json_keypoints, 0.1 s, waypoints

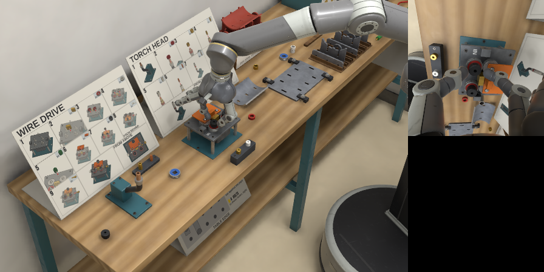R 732 -286 988, 4 -10 -99, 43 -90 11, 28, tips 0 -27 176, 30 124 158, 0 24 178, -30 123 158. Base. Camera 1447 955 2221, -35 -65 -68, -88 48 0
{"arm": {"points": [726.4, -274.8, 1107.5, 721.3, -265.1, 985.6, 741.9, -307.8, 990.7], "thumb": [0.0, -26.7, 175.8], "index": [30.3, 123.5, 158.0], "middle": [0.0, 24.2, 178.0], "ring": [-30.3, 123.4, 158.2]}, "base": [0.0, 0.0, 0.000]}

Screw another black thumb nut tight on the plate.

{"arm": {"points": [723.9, -276.3, 1108.5, 716.6, -267.8, 986.6, 747.3, -304.7, 991.8], "thumb": [0.0, -27.5, 176.0], "index": [30.3, 124.7, 157.5], "middle": [0.0, 23.9, 177.9], "ring": [-30.3, 124.6, 157.5]}, "base": [-0.5, 0.0, 0.000]}
